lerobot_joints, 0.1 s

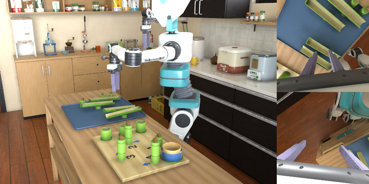R joints 146 63 -106 121 -51 106 -120, 299 -270 374, 0 0 -100, 0 100 0, 128. L joints 92 62 -88 119 -87 93 49, 390 269 172, -1 1 -100, -13 -99 -1, 42. Torso joints 386. Base. Camera -137 1858 656, 22 -93 -29, -97 -23 -1
{"right_j1.pos": 145.7, "right_j2.pos": 63.1, "right_j3.pos": -106.3, "right_j4.pos": 121.1, "right_j5.pos": -51.1, "right_j6.pos": 106.1, "right_j7.pos": -120.0, "right_grip.pos": 100, "left_j1.pos": 91.9, "left_j2.pos": 62.4, "left_j3.pos": -88.2, "left_j4.pos": 119.2, "left_j5.pos": -87.4, "left_j6.pos": 93.2, "left_j7.pos": 49.4, "left_grip.pos": 33, "t1.pos": 385.9, "forward.pos": 0.0, "left.pos": 0.0, "turn_left.pos": 0.0}

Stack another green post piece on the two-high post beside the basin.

{"right_j1.pos": 145.7, "right_j2.pos": 63.1, "right_j3.pos": -106.3, "right_j4.pos": 121.0, "right_j5.pos": -51.1, "right_j6.pos": 106.1, "right_j7.pos": -120.0, "right_grip.pos": 100, "left_j1.pos": 90.5, "left_j2.pos": 52.7, "left_j3.pos": -88.1, "left_j4.pos": 114.5, "left_j5.pos": -88.8, "left_j6.pos": 92.1, "left_j7.pos": 51.8, "left_grip.pos": 33, "t1.pos": 386.0, "forward.pos": 0.0, "left.pos": 0.0, "turn_left.pos": 0.0}
